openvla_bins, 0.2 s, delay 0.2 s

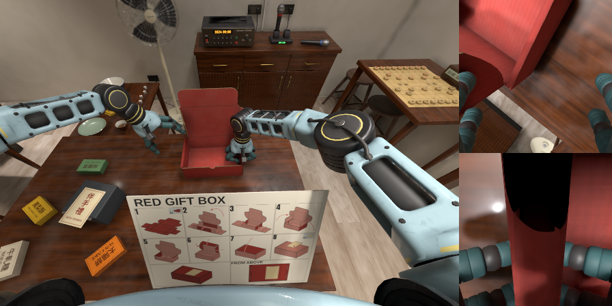R 44 28 746, -1 60 80, -100 5 -5, 5, tips 19 -11 107, 19 10 107, -19 10 107, -19 -11 107. L -225 -53 638, 35 40 85, -78 62 4, 102, tips 19 59 132, 19 -59 132, -19 -59 132, -19 59 132. Base. Head 0 53. Camera 606, 0 -61 -80

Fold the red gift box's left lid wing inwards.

128 119 117 128 128 128 117 128 111 138 128 146 140 128 145 140 128 110 141 109 128 126 136 131 155 129 128 126 128 128 130 127 128 131 127 128 125 127 128 128 128 128 128
